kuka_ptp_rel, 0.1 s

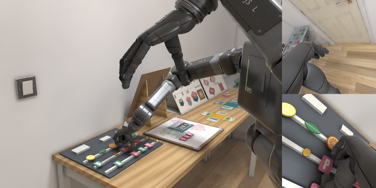R joints 63 51 -97 90 30 -65 104, 500 -345 22, 0 1 -100, 76 -64 -1, 31, tips 16 15 107, 16 78 108, 6 44 74, -10 40 66, -22 39 59. L joints 94 59 -49 112 79 -107 46, 420 285 494, 0 0 -100, -100 0 0, 96, tips 15 12 123, 21 -106 124, 4 -106 125, -13 -107 122, -28 -104 102. Torso joints 385. Base. Camera 473 798 609, -4 -96 -27, -100 5 0

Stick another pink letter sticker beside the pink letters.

R: GRIP(30.5)
